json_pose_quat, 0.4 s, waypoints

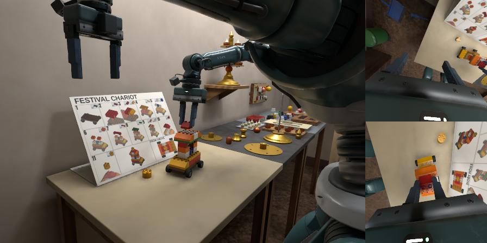R 449 -14 181, -4 17 -98, 98 18 -1, 30. L 423 332 344, 1 0 -100, 19 -98 0, 88. Base. Camera -24 586 346, 62 -76 -21, -77 -64 3
{"right": {"position": [0.449, -0.014, 0.181], "rotation": [0.068, -0.639, -0.765, -0.054], "gripper": 0.030}, "left": {"position": [0.423, 0.332, 0.344], "rotation": [0.000, -0.995, -0.097, -0.005], "gripper": 0.088}, "base": [0.000, 0.000, 0.000]}

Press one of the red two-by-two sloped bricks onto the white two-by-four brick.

{"right": {"position": [0.449, -0.014, 0.177], "gripper": 0.001}, "left": {"position": [0.423, 0.332, 0.345], "rotation": [0.000, -0.995, -0.100, -0.001]}}
